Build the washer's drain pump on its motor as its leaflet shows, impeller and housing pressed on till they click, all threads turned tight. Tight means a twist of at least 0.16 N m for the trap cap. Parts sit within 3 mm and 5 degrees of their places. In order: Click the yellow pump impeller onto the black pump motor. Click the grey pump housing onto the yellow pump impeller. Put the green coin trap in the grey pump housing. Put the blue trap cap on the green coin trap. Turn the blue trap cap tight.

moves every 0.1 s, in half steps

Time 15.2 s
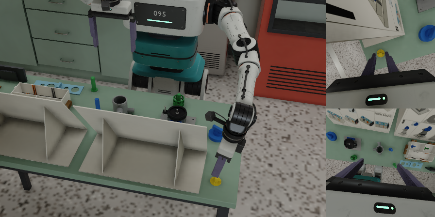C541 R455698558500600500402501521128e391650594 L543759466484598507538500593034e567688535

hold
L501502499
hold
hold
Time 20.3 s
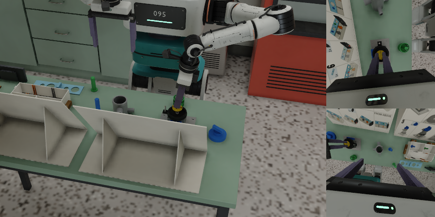C541 R454698558500600500402500521128e391650593 L512748537483598503517499599014e595664549

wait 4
L500502500
L500506500499498501500
L500510500
L500510500
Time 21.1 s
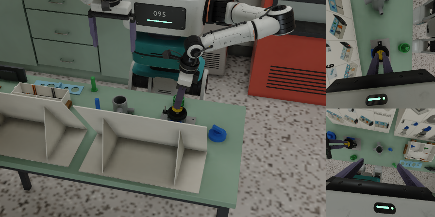C541 R454698558500600500402500521128e391650593 L512749537482598503516500599014e595665549

L500512500
L500512500
L500512500
L500510500
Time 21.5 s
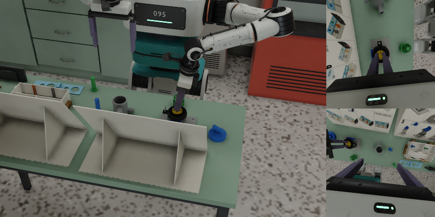C541 R454698558500600500402500521128e391650593 L512752537482598503516500599014e595666548

L500510500
L500512500
L500512500
L500514500
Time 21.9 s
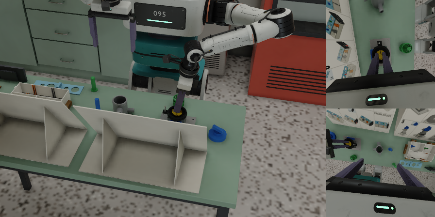C541 R454698558500600500402500521128e391650593 L512753537482598502516500599014e595667548

L500518500e494500497
L500522500
L500500500
hold
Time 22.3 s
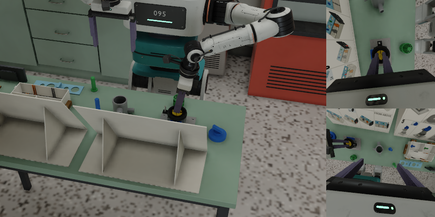C541 R454698558500600500402500521128e391650593 L512753537482598502516501599014e595666548

hold
hold
hold
hold
L501496501
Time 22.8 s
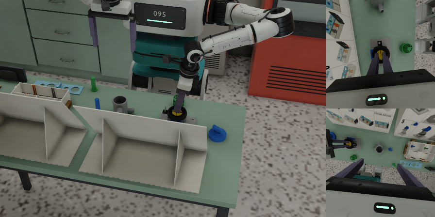C541 R454698558500600500402500521128e391650593 L512753537482598503516500599014e595666548

L501494501
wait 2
L500494503501500499512
L501496501
hold
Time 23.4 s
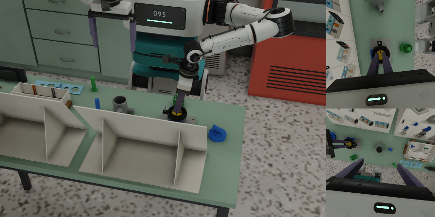C541 R454698558500600500402500521128e391650593 L512753537483598503516500599017e595666548

hold
hold
hold
hold
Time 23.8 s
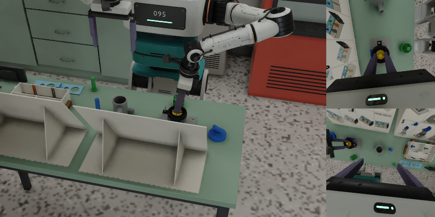C541 R454698558500600500402500521128e391650593 L512753537483598503516500599026e595666548

hold
R489500503 L499486501
R473500507 L493470501
R450500510500502500500 L467462507499498499500
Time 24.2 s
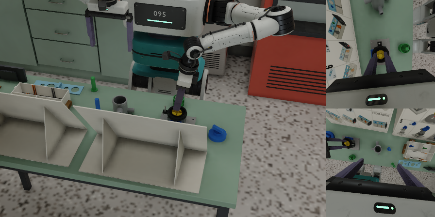C541 R450698559500600500402500521128e389651595 L511749537483598503516500599026e595665548

R429500514 L436462515500496497540
R411500518500504500500e447526555 L409476522501494493540
R402500521e449520568 L392490525500492492540
R405500521500504500500e456516569 L385500529499490490540
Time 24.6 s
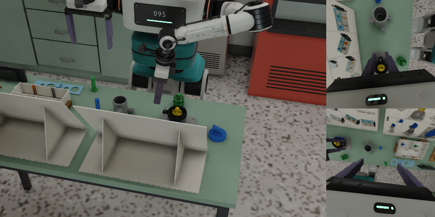C541 R431698563501600500403501524128e378656607 L490744542488599502511499599045e574658543

R416500518500506500500e464520558 L388502529500488489540
R428500515e473522547 L395502528499486487522
R438500514500504503500e481516538 L404502525499488490500
R449498511500504503500e489506534 L416500521499490493500
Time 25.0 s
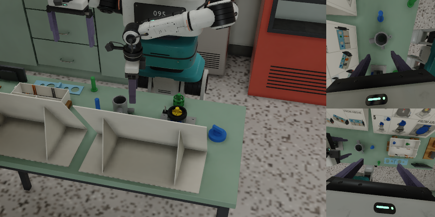C541 R416698566500600500404500527128e372661618 L468745548498600501501499600078e544657543

R463500508e491504525 L429502517497492494500
R475500506501502501500 L443504514499496496500
R483500503 L456506510
R492500500 L476512504
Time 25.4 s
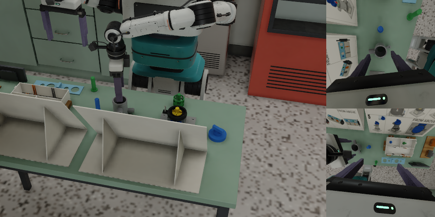C541 R410698567500600500404500528128e370662622 L456746551501600500498500600078e529659547

L493514501
L499510499499498501500
hold
hold
hold
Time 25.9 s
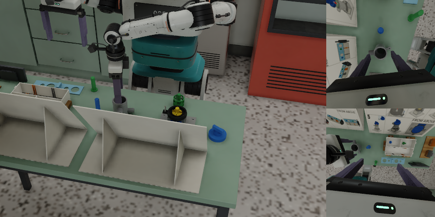C541 R410698567500600500404500528128e370662622 L456748551500600500497500600078e528660547

hold
hold
L501498499
hold
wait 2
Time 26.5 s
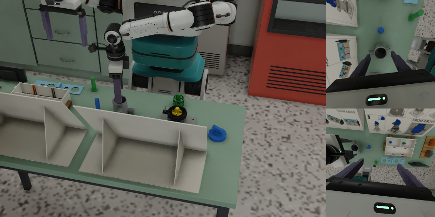C541 R410698567500600500404500528128e370662622 L456747551500600500497500600078e528660547

L500510500
L500520500
L500532500
L500538500
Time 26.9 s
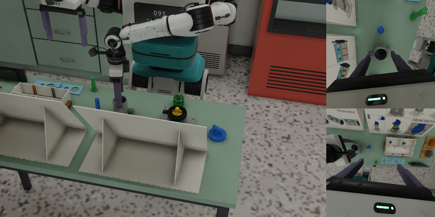C541 R410698567500600500404500528128e370662622 L456753551500600500497500600078e528662546

L500530500e494508500
L500518500500500500460
L500510500500500500460
L500506500500500500460
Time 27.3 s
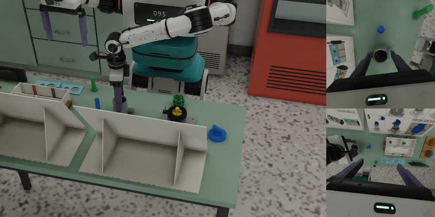C541 R410698567500600500404500528128e370662622 L456756551500600500497500600078e527664546

hold
hold
L500500500500500500460
L500500500500500500490
L500500500500500500490
L500500500500500500490
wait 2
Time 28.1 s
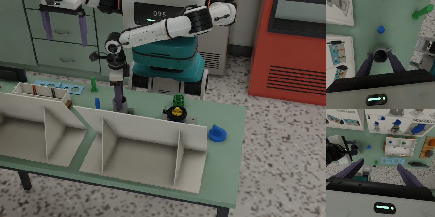C541 R410698567500600500404500528128e370662622 L456756551500600500497500600057e527664546

L500484500
L500464500
L501434499
L503412497500496500500e517458511
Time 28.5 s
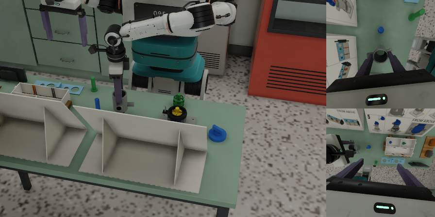C541 R410698567500600500404500528128e370662622 L456746551500600500497500600057e528661547

L524400493500486500500e537446511
L554406486500474500500e561444507
L586438479501456499500e588452500
L609472474501438499500e603462499
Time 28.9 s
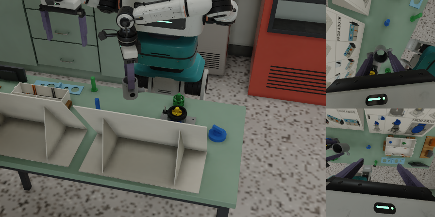C541 R410698567500600500404500528128e370662622 L470730547500600500471500596057e541649548

L620492471501420499500e610468506
L622498469501406499500e607470515
L615500471501406499500e600474522
L608502475500412497500e588480526
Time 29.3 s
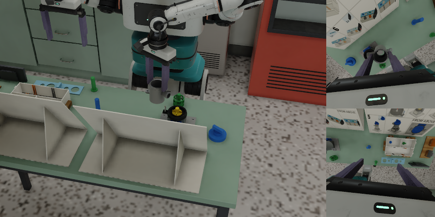C541 R410698567500600500404500528128e370662622 L496729541499600500418499557057e566642551

L595506479500428497500e575490524
L576510480501446499500e561496519
L555522485501464499500
L534530492500480497500
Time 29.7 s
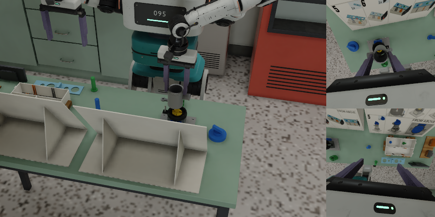C541 R411698567500600500404500528128e370662622 L511733537500600501403500523057e580642555

L516530496
L504520499499498499500
L500510500
hold
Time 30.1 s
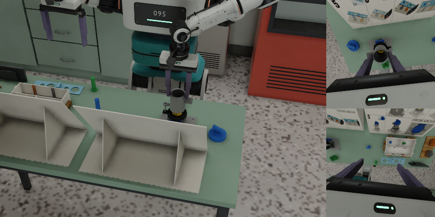C541 R410698567500600500404500528128e370662622 L512736537501600500402501521057e580643554

L500500500
hold
L500500500
L500502500
L500504500
L500508500
L500510500
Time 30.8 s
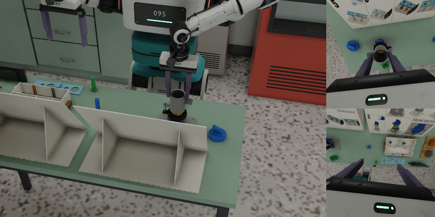C541 R410698567500600500404500528128e370662622 L512737537501600500402500521057e580643554

L499512501
L499512501
L500510500
L501510499
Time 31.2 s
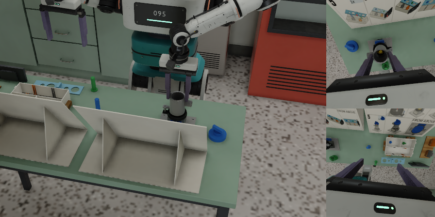C541 R410698567500600500404500528128e370662622 L512740537501600500402501521057e579644553

L500510500
L500510500
L500512500
L500512500
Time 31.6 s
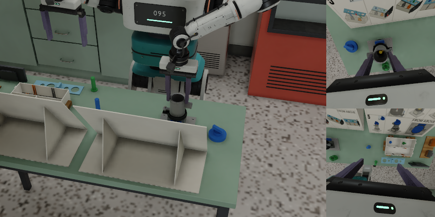C541 R410698567500600500404500528128e370662622 L512742537501600500402501521057e579645552

R500500500 L500514500
L500520500
L500524500
L500528500
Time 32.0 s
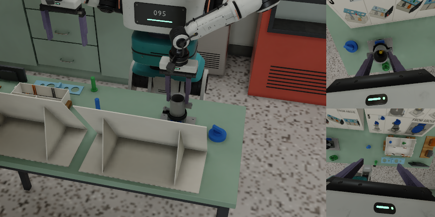C541 R411698567500600500404500528128e370662622 L512742537501600500402501521057e579645552

L500532500
L500534500e497522486
L500502497e500500500
L499500499e503496503
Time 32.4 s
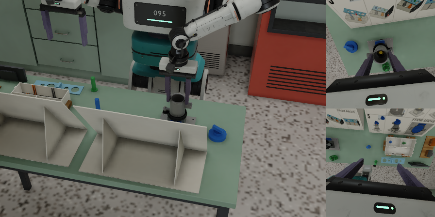C541 R410698567500600500404500528128e370662622 L512743537501600500402501521057e578646552

L499500499
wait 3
L500498500
L500496500
L500494500
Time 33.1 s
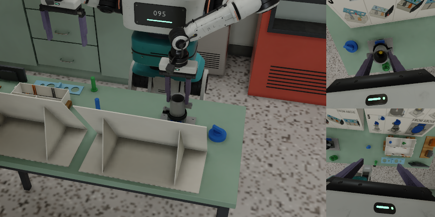C541 R410698567500600500404500528128e370662622 L512743537501600500402501521057e578645551

hold
hold
L500496500500500503515
L500498500
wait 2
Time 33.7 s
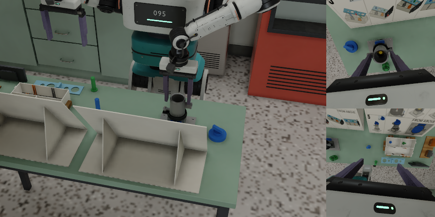C541 R410698567500600500404500528128e370662622 L512743537501600500402501521072e579645552

hold
hold
hold
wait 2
L500488500
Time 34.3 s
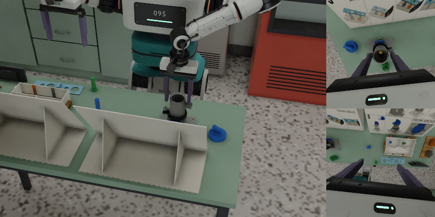C541 R410698567500600500404500528128e370662622 L512743537500600500402500521072e579646552

L500472503
L501458521
L504452547500500500460
L508470576e515470533
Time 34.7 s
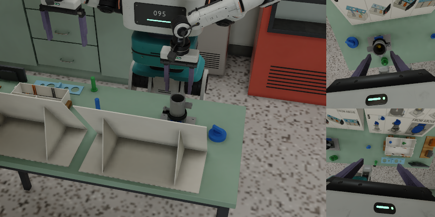C541 R410698567500600500404500528128e370662622 L513734544500600500402500521072e582642555

L508496599e510472530
L510522598e499480518
L507540581501500501500e489488506
L504552555e477498491
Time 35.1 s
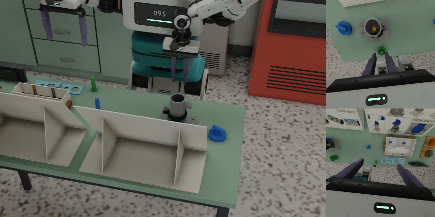C541 R410698567500600500404500528128e370662622 L514739563500600499402500521032e582637560

L503558531e472506483
L500554514e472510480
L500544506e477510483
R500500500 L500530503e484508487
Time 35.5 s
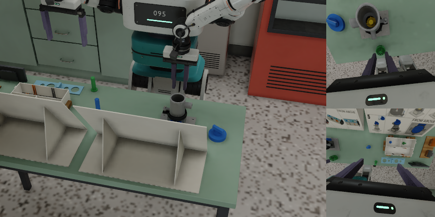C541 R410698567500600500404500528128e370662622 L515750566500600500402500521032e576639556

L500518500e490506493
L499510499e496502496
Le499500499
hold
hold
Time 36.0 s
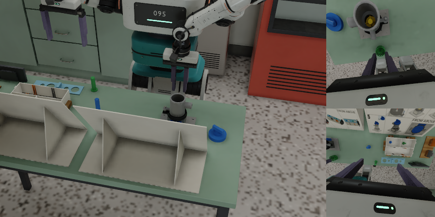C541 R410698567500600500404500528128e370662622 L514752566499600500402499521032e574640555

L500508500
L500518500
L500528500
L500534500
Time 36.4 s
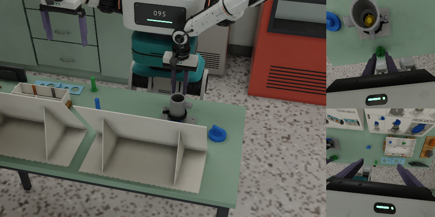C541 R410698567500600500404500528128e370662622 L514757566500600500402500521032e572641553

L500528500
L500518500500500500468
L499508499
L499504499
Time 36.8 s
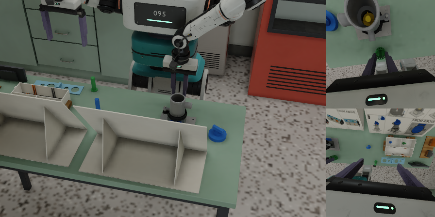C541 R410698567500600500404500528128e370662622 L514760566500600500402500521032e569643551

hold
hold
hold
hold
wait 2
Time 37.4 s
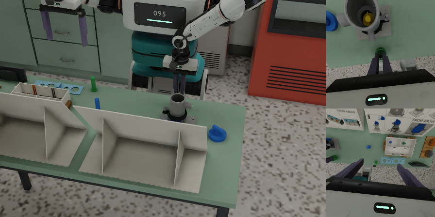C541 R410698567500600500404500528128e370662622 L514760566500600500402499521012e569643551

L500486500
L500466500
L500440500e535476527
L500416500e548472537
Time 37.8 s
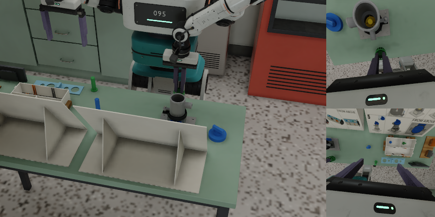C541 R410698567500600500404500528128e370662622 L514751566499600500402499521012e573640555

L500396500500496500500e556474543
L501388496501494499500e555480544
L499392473501492499500e544488536
L496406448501488499500e528496520
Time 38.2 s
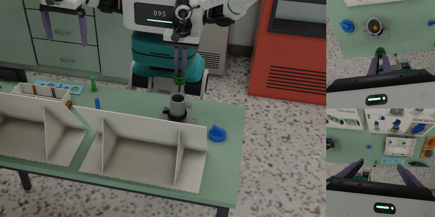C541 R410698567500600500404500528128e370662622 L514727562499600500401499516012e585635564

L493438422501488499500e507502499
L493468408500488500500e493510484
L493490411500488500500e487512479
L495502424499492499500
